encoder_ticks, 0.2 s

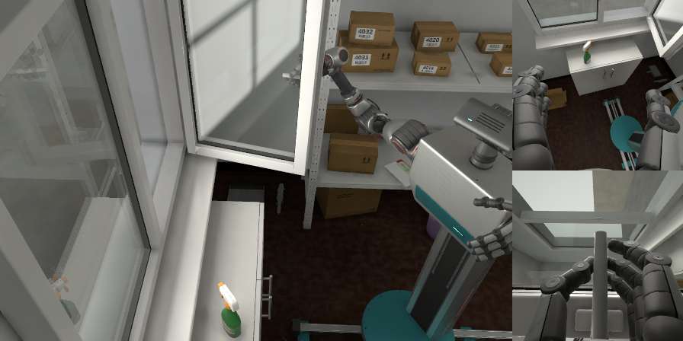R joints 149 128 -90 103 -65 67 -38, 330 -644 1401, 98 19 2, 3 -8 -100, 3, tips 0 -8 145, 23 22 147, 0 13 146, -23 7 147. L joints 121 62 -55 103 -61 92 -78, 386 239 1531, 53 -59 -61, -75 -66 -1, 126, tips 0 76 145, 23 -74 147, 0 -74 147, -23 -74 147. Torso joints 771. Camera 1137 580 2341, -34 -63 -70, -88 47 0
3746,3499,1027,3218,1307,2814,1621,3,0,-8,145,23,22,147,0,13,146,-23,7,147,3430,2752,1426,3217,1349,3090,1157,126,0,76,145,23,-74,147,0,-74,147,-23,-74,147,771

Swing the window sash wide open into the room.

3746,3497,1031,3203,1319,2827,1606,6,0,-13,145,23,10,147,0,11,147,-23,10,147,3430,2752,1426,3217,1349,3090,1158,126,0,76,145,23,-74,147,0,-74,147,-23,-74,147,771
